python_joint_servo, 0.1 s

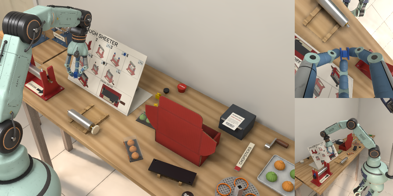R joints 31 30 82 3 83 -91, 393 -241 1037, -32 19 -93, 52 85 -1, 18, tips 0 -16 147, 16 8 147, -15 8 146. Torso joints 282. Base. Camera -907 -422 2076, 72 -8 -69, -11 -99 0
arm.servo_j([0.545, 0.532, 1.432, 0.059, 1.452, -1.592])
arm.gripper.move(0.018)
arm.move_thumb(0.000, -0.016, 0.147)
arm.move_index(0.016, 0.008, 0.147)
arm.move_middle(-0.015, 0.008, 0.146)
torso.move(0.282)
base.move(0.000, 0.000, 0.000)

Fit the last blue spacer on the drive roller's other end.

arm.servo_j([0.495, 0.537, 1.383, 0.136, 1.499, -1.403])
arm.gripper.move(0.003)
arm.move_thumb(0.000, -0.010, 0.144)
arm.move_index(0.010, 0.002, 0.144)
